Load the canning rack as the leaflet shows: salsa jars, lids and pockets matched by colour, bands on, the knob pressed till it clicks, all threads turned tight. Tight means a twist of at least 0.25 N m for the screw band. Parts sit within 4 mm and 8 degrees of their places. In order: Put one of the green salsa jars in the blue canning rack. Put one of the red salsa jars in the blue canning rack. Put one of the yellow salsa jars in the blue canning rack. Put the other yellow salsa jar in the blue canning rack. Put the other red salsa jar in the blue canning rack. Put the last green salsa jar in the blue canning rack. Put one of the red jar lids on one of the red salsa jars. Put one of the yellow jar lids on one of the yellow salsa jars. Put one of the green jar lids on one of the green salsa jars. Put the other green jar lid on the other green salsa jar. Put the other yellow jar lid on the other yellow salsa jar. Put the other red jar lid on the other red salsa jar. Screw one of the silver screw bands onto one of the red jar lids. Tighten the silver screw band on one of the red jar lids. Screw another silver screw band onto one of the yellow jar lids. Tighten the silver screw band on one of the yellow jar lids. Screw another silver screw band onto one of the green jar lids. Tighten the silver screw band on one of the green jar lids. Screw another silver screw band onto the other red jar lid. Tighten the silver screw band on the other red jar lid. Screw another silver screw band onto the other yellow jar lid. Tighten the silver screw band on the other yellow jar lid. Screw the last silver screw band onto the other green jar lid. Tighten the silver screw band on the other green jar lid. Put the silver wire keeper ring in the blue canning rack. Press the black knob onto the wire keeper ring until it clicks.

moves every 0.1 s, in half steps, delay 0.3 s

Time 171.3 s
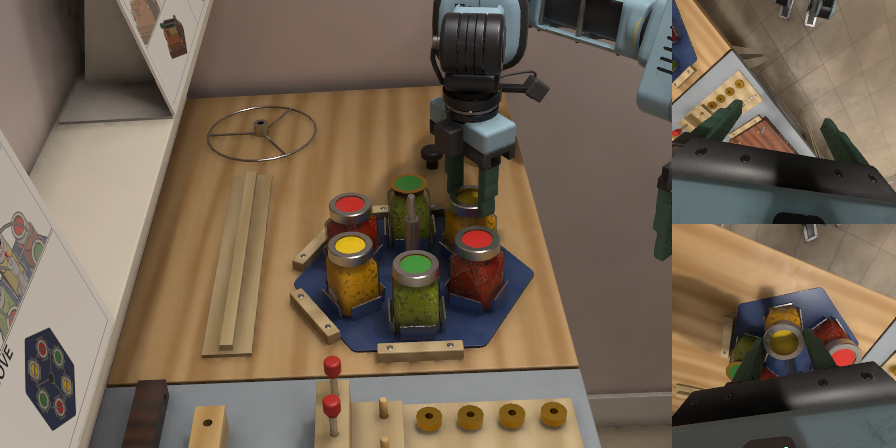C534 R530678514500600500542500409053e552637586 L573639419500600500567500426110e634598375

R500502500500616500500
R500504500500616500500
R500502500500614500500
R500502500500598500500
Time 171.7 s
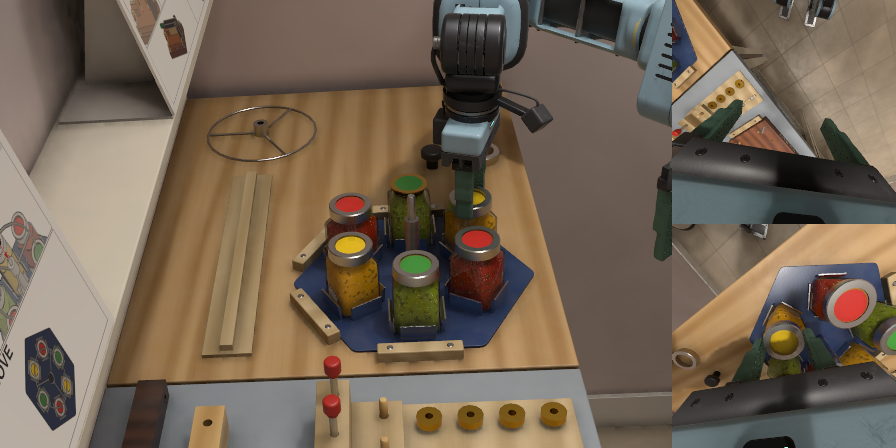C534 R530678514500600500456500410053e552636586 L573639419500600500567500426110e634598375

R500502500500580500500
R500502500500558500500
R500502500500542500510
R500502500500522500509
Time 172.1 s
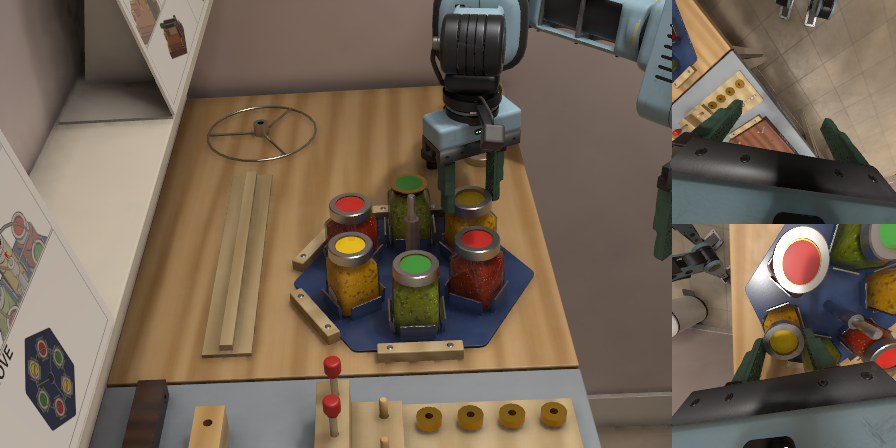C534 R529678514500600500405500468053e552637586 L573639419500600500567500426110e634598375

hold
hold
R500500500500492500500
R500500500500452500500
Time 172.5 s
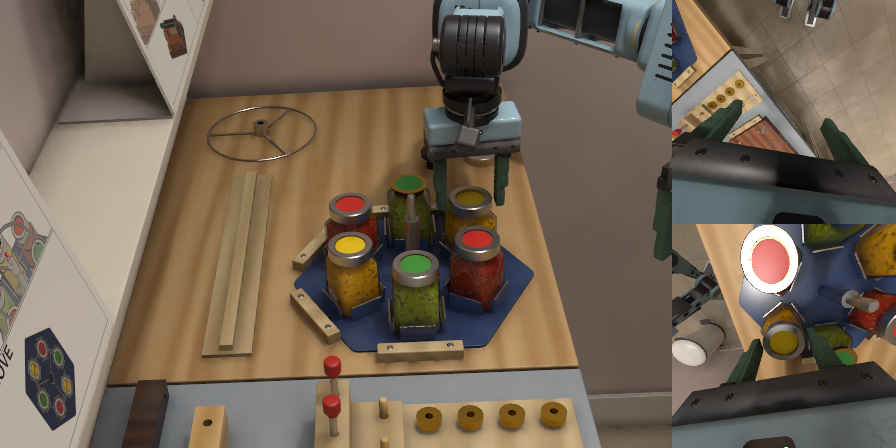C534 R529679514500600500400500493062e552637586 L573639419500600500567500426110e634598375

R500498500502406499500e497496499
R502498499502386499500
R502500499500384500500
R500500500500384500500
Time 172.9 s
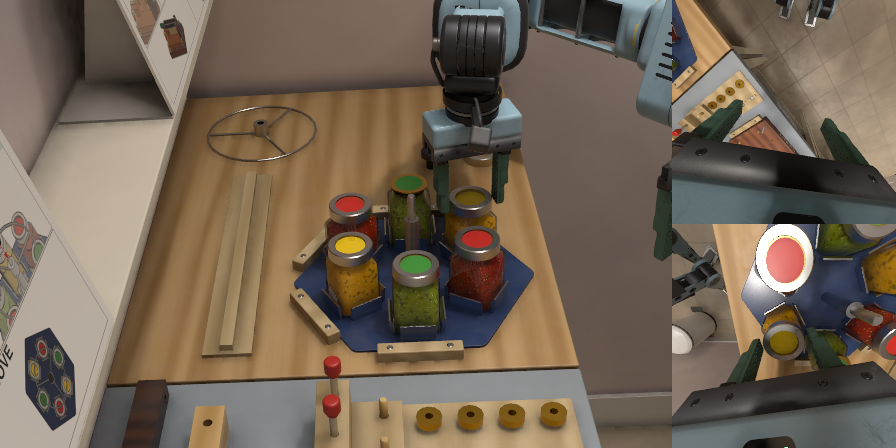C534 R530679514500600500405500468062e552637586 L573639419500600500567500426110e634598375

R498500501500386500500
R500500500500386500500e500496500
R500500500500388500500
R500500500502388499500
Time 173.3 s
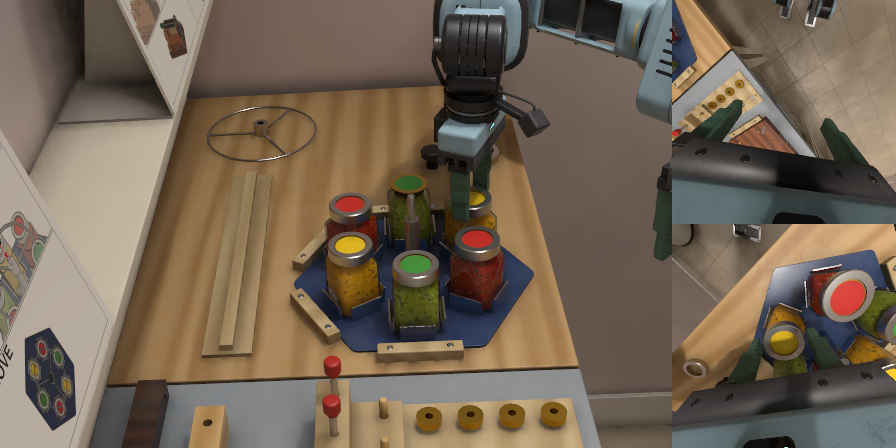C534 R530678514499600500465500406062e552637586 L573639419500600500567500426110e634598375

R500500500502390499500
R500500500500390500500
R500500500500390500500
R500500500500424500500e501494502 Le500502500
